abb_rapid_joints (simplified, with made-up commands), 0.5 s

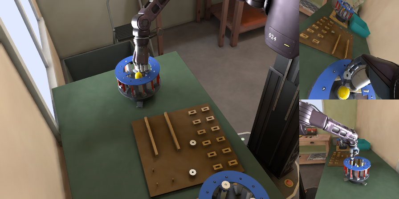R joints 98 68 -123 84 121 -44 -53, 480 -352 1034, -9 -11 -99, 62 77 -15, 18, tips 12 23 104, 20 54 105, 5 53 105, -8 34 48, -18 34 43. Torso joints 817. Base. Camera 890 503 1853, -29 -62 -73, -86 51 -9
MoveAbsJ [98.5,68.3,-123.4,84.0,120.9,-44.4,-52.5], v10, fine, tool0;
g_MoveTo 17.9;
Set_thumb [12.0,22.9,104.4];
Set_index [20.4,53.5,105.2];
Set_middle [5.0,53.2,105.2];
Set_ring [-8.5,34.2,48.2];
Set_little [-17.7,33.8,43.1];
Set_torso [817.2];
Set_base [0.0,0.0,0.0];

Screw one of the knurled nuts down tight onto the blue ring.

MoveAbsJ [102.0,72.9,-124.8,101.8,69.2,-42.3,38.9], v150, fine, tool0;
g_MoveTo 2.6;
Set_thumb [14.6,37.2,100.6];
Set_index [18.3,45.7,103.3];
Set_middle [4.9,47.4,103.0];
Set_ring [-8.2,34.8,47.4];
Set_little [-17.8,35.0,42.8];
Set_torso [811.5];
Set_base [0.0,-0.1,0.0];
